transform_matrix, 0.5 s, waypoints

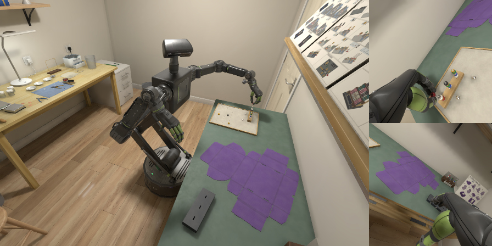R 256 -440 251, 0 0 -100, 100 0 0, 96, tips 15 -12 123, 21 106 124, 4 106 125, -13 107 122, -28 104 102. L 564 373 123, 0 0 -100, -94 35 0, 8, tips 14 -34 125, 24 -56 125, 7 -57 125, -10 -42 57, -22 -41 52. Base. Camera 588 -1036 835, -32 73 -60, 89 45 6
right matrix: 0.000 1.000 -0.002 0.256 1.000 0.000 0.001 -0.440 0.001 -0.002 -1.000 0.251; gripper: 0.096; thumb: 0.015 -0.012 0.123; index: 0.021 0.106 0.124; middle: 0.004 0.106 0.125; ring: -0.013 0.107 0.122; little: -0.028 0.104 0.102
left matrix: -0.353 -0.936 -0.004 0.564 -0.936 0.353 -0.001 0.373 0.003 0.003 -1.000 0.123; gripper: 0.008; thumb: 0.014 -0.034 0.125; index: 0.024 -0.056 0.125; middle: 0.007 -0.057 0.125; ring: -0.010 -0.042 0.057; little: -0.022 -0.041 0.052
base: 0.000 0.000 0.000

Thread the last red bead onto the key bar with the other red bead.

right matrix: 0.000 1.000 -0.001 0.256 1.000 0.000 0.001 -0.440 0.001 -0.001 -1.000 0.251
left matrix: -0.351 -0.936 0.003 0.569 -0.936 0.351 0.001 0.374 -0.002 -0.002 -1.000 0.115; gripper: 0.000; thumb: 0.014 -0.040 0.123; index: 0.024 -0.054 0.124; middle: 0.007 -0.054 0.124; ring: -0.010 -0.042 0.059; little: -0.021 -0.041 0.053
